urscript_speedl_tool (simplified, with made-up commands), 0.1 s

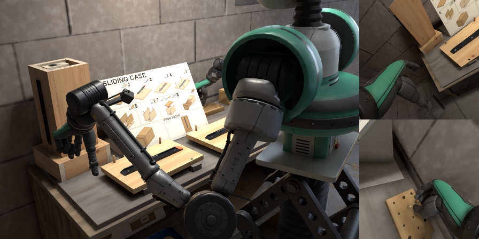R 79 579 1580, 0 100 0, -96 0 29, 14, tips 15 32 125, 24 61 125, 6 61 126, -10 40 66, -21 39 59. L -243 412 742, 0 100 0, 64 0 -77, 96, tips 15 12 123, 24 -105 124, 7 -106 126, -10 -40 66, -21 -39 59. Base. Camera 1454, -1 38 92, 100 3 0

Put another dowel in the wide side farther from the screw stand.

right: speedl(in_tool([0.000, 0.000, 0.000, 0.00, 0.00, 0.00]), a=5)
right: rq_move(248)
right: set_thumb([0.000, 0.000, 0.000])
right: set_index([0.000, 0.000, 0.000])
right: set_middle([0.000, 0.000, 0.000])
right: set_ring([0.000, 0.000, 0.000])
right: set_little([0.000, 0.000, 0.000])
left: speedl(in_tool([0.000, 0.000, 0.000, 0.00, 0.00, 0.00]), a=5)
left: rq_move(0)
left: set_thumb([0.000, 0.000, 0.000])
left: set_index([0.000, 0.000, 0.000])
left: set_middle([0.000, 0.000, 0.000])
left: set_ring([0.000, 0.000, 0.000])
left: set_little([0.000, 0.000, 0.000])
set_base([0.000, 0.000, 0.00])
